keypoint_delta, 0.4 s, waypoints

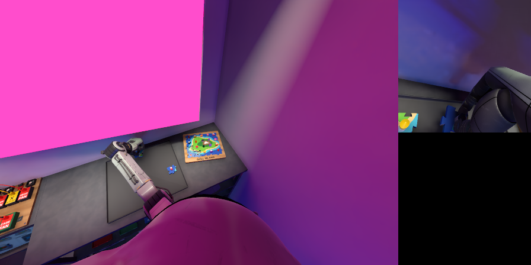R -408 780 492, 0 100 4, 11 -4 99, 2, tips 19 40 148, 22 67 150, 8 54 76, -13 51 67. Base. Head 9 50. Camera 868, 0 76 65, 100 0 0

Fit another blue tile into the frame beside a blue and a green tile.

R625498509505500506488501495t501512497i501489496m500499501r500499501 B500500500
